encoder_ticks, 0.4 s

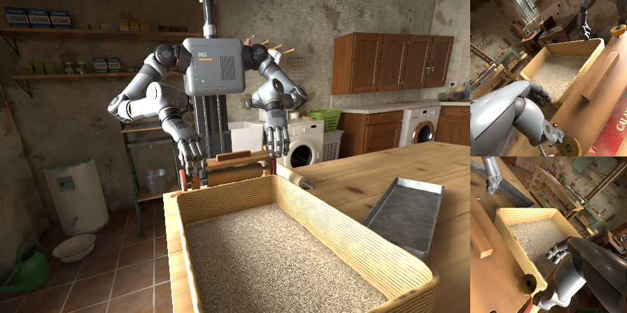R joints 10 46 -26 114 34 -63 19, 554 -224 978, -1 -2 -100, 93 36 -1, 72, tips 17 2 123, 28 91 124, 6 91 124, -17 91 121. L joints 23 39 -51 116 17 -69 46, 520 60 975, -1 0 -100, -94 34 1, 64, tips 20 -11 124, 28 -91 125, 6 -91 125, -17 -91 121. Torso joints 796. Base. Camera 1149 -294 1163, -91 31 -28, 34 94 -6
2163,2575,1750,3348,2434,1331,2268,72,17,2,123,28,91,124,6,91,124,-17,91,121,2307,2488,1472,3372,2238,1257,2568,64,20,-11,124,28,-91,125,6,-91,125,-17,-91,121,796,0,0,2048

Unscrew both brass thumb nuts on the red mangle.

2163,2576,1751,3345,2437,1334,2266,72,17,2,123,27,91,125,6,92,124,-16,91,121,2288,2481,1441,3413,2193,1228,2600,72,16,-2,124,28,-91,125,6,-91,125,-16,-91,121,797,0,0,2050
